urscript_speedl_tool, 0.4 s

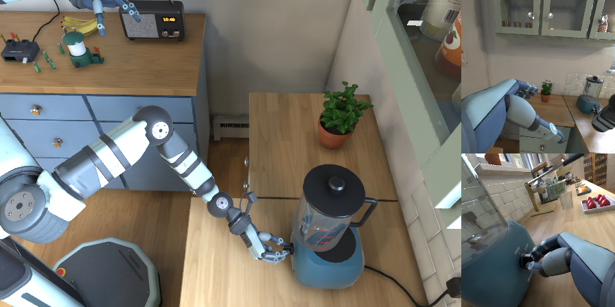R 136 892 345, 93 37 0, -3 8 -100, 8, tips 13 28 105, 20 48 106, 6 49 106, -9 34 55. L -296 552 825, 46 52 -71, -88 22 -41, 81, tips 13 10 103, 18 -89 104, 3 -89 105, -11 -90 102. Camera 951, 0 81 59, 100 0 0

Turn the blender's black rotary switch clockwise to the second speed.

speedl(in_tool([0.000, 0.002, 0.000, 0.19, 0.01, 0.48]), a=5) # right
rq_move(255) # right
set_thumb([0.004, 0.043, -0.021]) # right
set_index([-0.003, -0.016, -0.008]) # right
set_middle([-0.003, -0.017, -0.011]) # right
set_ring([0.000, 0.000, -0.004]) # right
speedl(in_tool([0.000, 0.000, 0.000, 0.00, 0.00, 0.00]), a=5) # left
rq_move(0) # left
set_thumb([0.000, 0.000, 0.000]) # left
set_index([0.000, 0.000, 0.000]) # left
set_middle([0.000, 0.000, 0.000]) # left
set_ring([0.000, 0.000, 0.000]) # left
